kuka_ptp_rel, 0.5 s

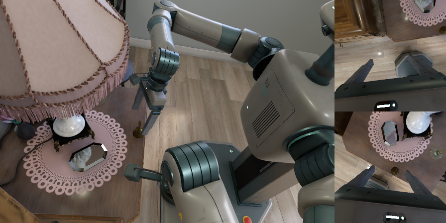R joints 90 26 -86 121 80 -88 76, 524 -31 153, 20 11 -97, 34 -94 -3, 114. L joints 98 62 -80 129 104 -100 69, 450 304 225, 0 -1 -100, 0 -100 1, 128. Torso joints 425. Camera 540 441 766, -15 -64 -75, -98 0 19

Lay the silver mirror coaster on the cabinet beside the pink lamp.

R: PTP_REL {A1 -5.84, A2 -3.60, A3 -5.86, A4 -5.38, A5 -16.46, A6 11.90, A7 -14.04}
R: GRIP(106.0)
L: PTP_REL {A1 -0.12, A2 0.70, A3 0.20, A4 0.15, A5 0.01, A6 -0.16, A7 -0.52}
